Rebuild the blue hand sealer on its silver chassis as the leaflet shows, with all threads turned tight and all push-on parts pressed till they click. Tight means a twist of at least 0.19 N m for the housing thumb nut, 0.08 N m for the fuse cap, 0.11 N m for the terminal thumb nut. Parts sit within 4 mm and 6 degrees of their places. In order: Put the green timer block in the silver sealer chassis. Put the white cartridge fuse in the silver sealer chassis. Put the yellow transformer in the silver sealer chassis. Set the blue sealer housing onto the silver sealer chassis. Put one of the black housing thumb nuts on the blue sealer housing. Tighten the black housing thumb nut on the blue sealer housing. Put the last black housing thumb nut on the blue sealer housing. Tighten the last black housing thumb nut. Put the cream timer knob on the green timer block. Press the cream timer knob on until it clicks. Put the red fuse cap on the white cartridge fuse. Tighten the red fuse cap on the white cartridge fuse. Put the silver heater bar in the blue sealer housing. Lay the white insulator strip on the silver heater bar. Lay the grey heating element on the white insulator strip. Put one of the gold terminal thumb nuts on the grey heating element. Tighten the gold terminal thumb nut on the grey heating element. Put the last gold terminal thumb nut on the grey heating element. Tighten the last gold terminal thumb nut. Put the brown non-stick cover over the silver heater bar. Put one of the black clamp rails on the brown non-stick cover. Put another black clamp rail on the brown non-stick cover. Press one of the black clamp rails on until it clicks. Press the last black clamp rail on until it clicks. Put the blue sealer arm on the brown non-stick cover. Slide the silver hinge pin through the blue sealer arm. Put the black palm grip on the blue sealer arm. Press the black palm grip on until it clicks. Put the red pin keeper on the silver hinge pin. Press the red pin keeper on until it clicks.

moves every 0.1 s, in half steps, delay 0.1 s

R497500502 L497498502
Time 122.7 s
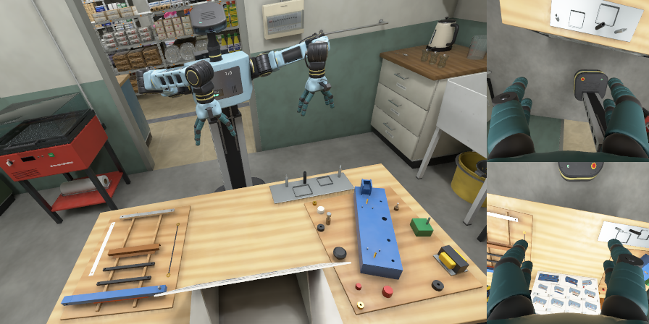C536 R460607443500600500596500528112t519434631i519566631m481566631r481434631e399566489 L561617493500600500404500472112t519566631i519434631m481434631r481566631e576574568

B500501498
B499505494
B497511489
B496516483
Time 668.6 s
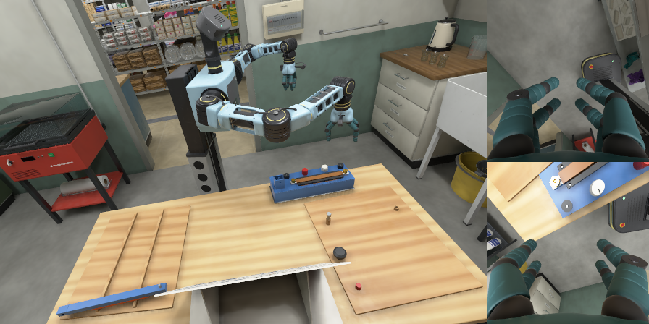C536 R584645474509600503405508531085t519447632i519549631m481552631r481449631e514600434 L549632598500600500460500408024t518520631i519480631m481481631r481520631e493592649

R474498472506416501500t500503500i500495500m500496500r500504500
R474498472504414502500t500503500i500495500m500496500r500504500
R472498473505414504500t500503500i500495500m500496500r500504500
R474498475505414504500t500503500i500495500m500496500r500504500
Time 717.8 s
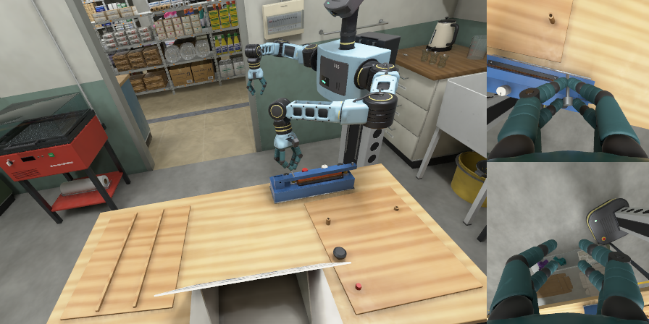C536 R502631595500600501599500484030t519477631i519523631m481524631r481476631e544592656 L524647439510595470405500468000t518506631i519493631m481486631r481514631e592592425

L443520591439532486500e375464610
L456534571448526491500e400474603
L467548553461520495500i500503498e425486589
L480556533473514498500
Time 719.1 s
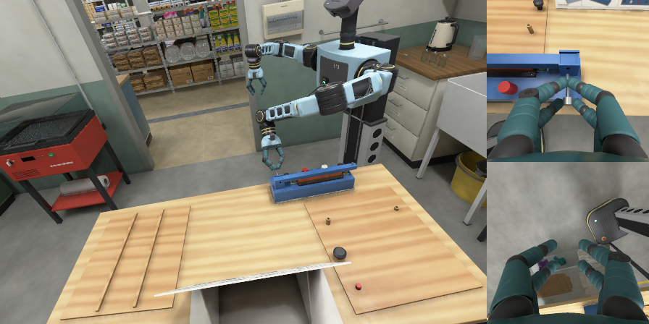C536 R502631595500600500599500484030t519477631i519523631m481524631r481476631e545592656 L512661456508573432401500488000t518506630i519493630m481486631r481514631e564590450

Li500504499
hold
L503500498
L505500496
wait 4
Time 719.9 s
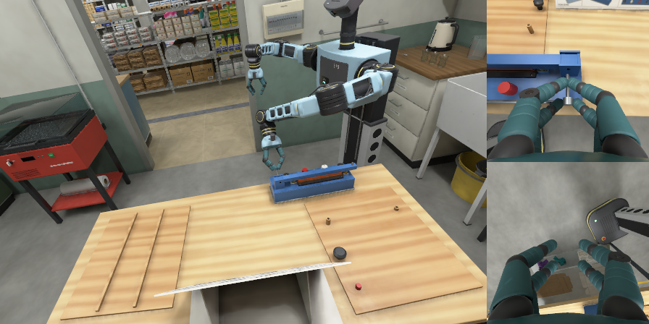C536 R502631595500600500599500484030t519477631i519523631m481524631r481476631e545592656 L513661456508573433401500488000t518506630i519493631m481486631r481514631e564590449

L502498499497502500500
L500498497
L502496493494502499500
L502496489
L502498483496502501500
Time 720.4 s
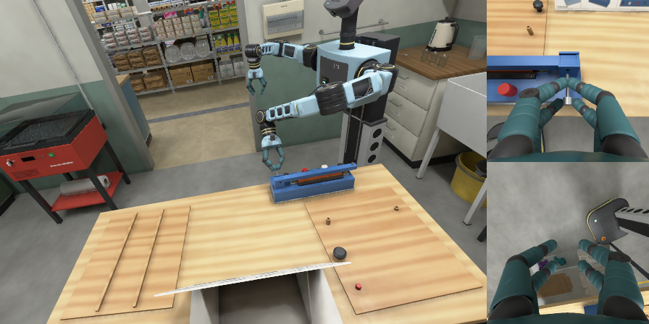C536 R502631595500600500599500484030t519477631i519523631m481524631r481476631e545592656 L513661455508572431401500489000t518506630i519493631m481486631r481514631e564590450

L504498479
L505500476
L506500475
L506500475
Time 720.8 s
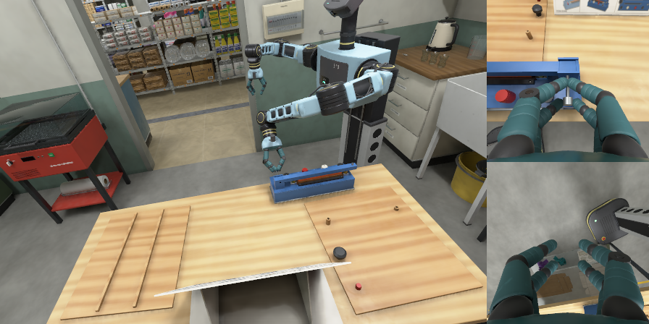C536 R502631595500600500599500484030t519477631i519523631m481524631r481476631e545592656 L513661452507571430401500490000t518506630i519493631m481486631r481514631e565590449

L506498475
L505498476i500503498
L505498476
L505498476
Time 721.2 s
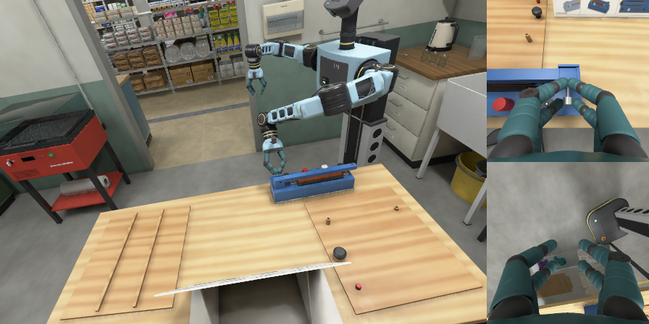C536 R502631595500600500599500484030t519477631i519523631m481524631r481476631e545592656 L513661448507571430401500490000t518506630i519493630m481486631r481514631e566590447

L505498474
L506498475
L505498476
L506500481
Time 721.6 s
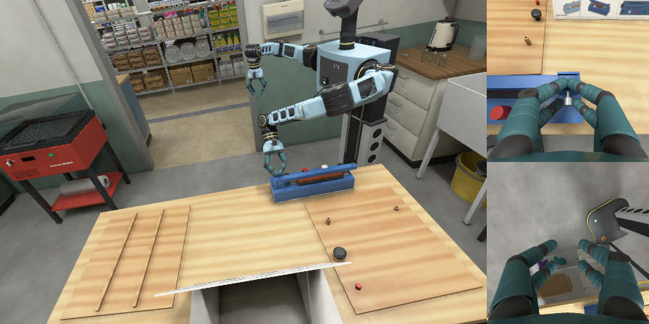C536 R502631595500600500599500484030t519477631i519523631m481524631r481476631e545592656 L514661445507571430401500490000t518506630i519493630m481486631r481514631e568589445

L504500485
hold
L504498495
hold
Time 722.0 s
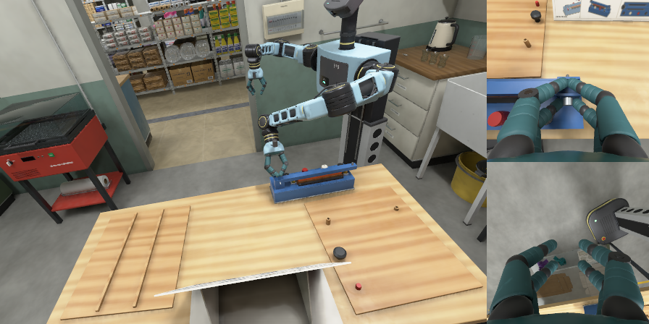C536 R502631595500600500599500484030t519477631i519523631m481524631r481476631e545592656 L514661443507571430401500490000t518506630i519493630m481486631r481514631e569589444

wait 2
Lt501500500i500502499m500503499r500497499
Lt500506500i500495500m500500499r500500499
Lt500513501i500488501m500496501r500504500
Lt500514501i500487501m500494501r500505500
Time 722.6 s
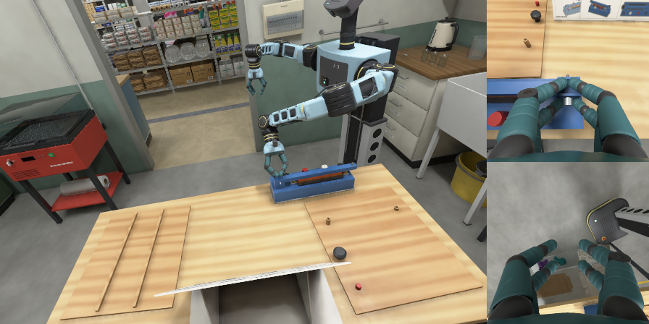C536 R502631595500600500599500484030t519477631i519523631m481524631r481476631e545592656 L514661443507571430401500490003t519509630i519491630m481486630r481515631e569589443

L503494498t500509501m500494501r500505500
L503488498m500493501
L503476498m500493501r500501500
L502466499m500498500
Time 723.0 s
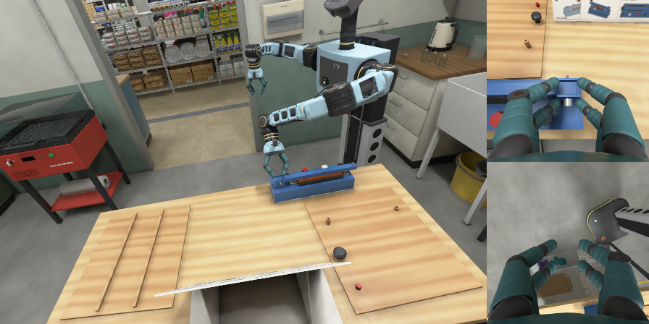C536 R502631595500600500599500484030t519477631i519523631m481524631r481476631e545592656 L514660443507571430401500490025t518521631i519480631m481480631r481520631e569589443

L503462500t500499500i500501500
L503464500i500501500
L503474500m500501500
hold
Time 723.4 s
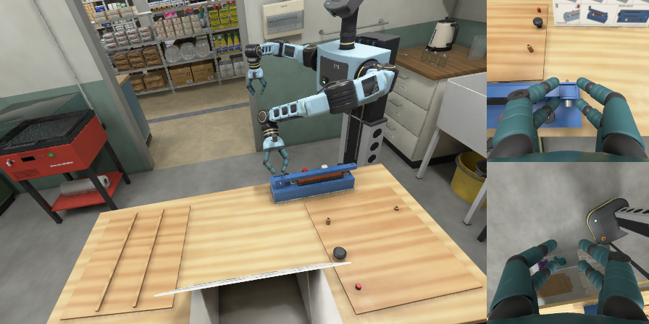C536 R502631595500600500599500484030t519477631i519523631m481524631r481476631e545592656 L514654443507571430401500490024t518520631i519480631m481479631r481520631e570586443

hold
hold
hold
L506496491503494500500t500506500i500494500m500495500r500506500
L510492480507488500500t500514500i500486500m500486500r500514500
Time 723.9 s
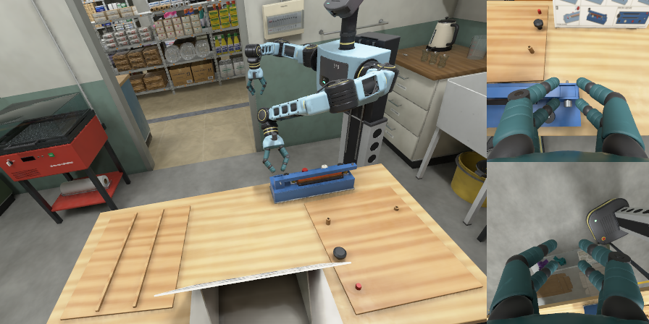C536 R502631595500600500599500484030t519477631i519523631m481524631r481476631e545592656 L514653443507571430401500490024t518520631i519480631m481480631r481520631e570586443

L517484462514478502500m500487500
L523476448521468504500
L532468426526454508500
L540460410533444510500i500498500
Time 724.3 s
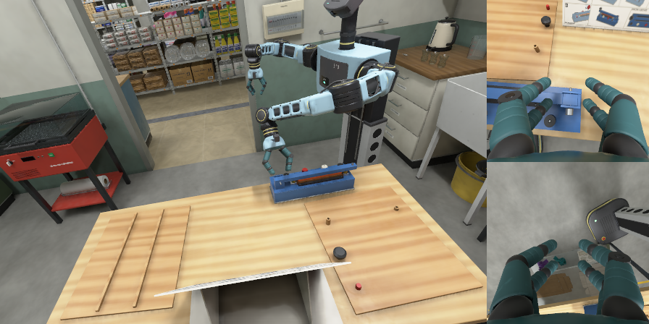C536 R502631595500600500599500484030t519477631i519523631m481524631r481476631e545592656 L516651437514576437402500478050t518533631i519467631m481467631r481533631e573585440

L546458398536436515500
L550458390537430519500
L550464387536428525500
L552470386536428528500
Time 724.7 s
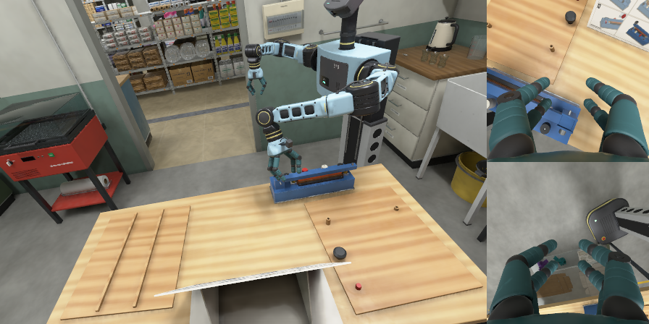C536 R502631595500600500599500484030t519477631i519523631m481524631r481476631e545592656 L523645422525588460416500446051t518534631i519466631m481466631r481534631e582584432

L553480385533428530500
L553488385530428533500
L553498387525428536500e571508469
L554506389521428537500
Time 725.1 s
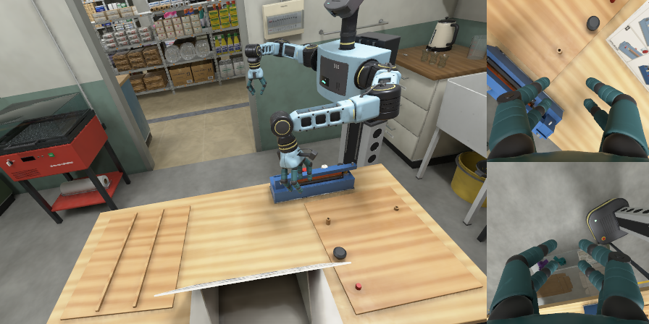C536 R502631595500600500599500484030t519477631i519523631m481524631r481476631e545592656 L531642405521597486443500418051t518534631i519466631m481466631r481534631e594585425

L552520393516430541500
L552534396512432539500
L549552403509436538500
L547566409505440536500
